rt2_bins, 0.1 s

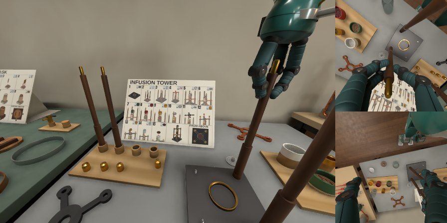R 250 -302 1164, 0 -1 -100, 0 100 -1, 126, tips 0 -75 146, 12 74 147, -12 74 147. L 474 -109 1024, 1 0 -100, -61 79 0, 2, tips 0 11 145, 12 -12 146, -12 -5 145. Base. Head 15 23. Camera 198 25 1074, 89 24 -39, 27 -96 0

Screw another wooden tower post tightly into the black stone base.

0 128 128 128 128 128 128 0 128 128 128 128 128 128 128 128 128 128 128 128 128 128 128 255 128 128 128 128 128 128 128 128 128 128 128 128 128 128
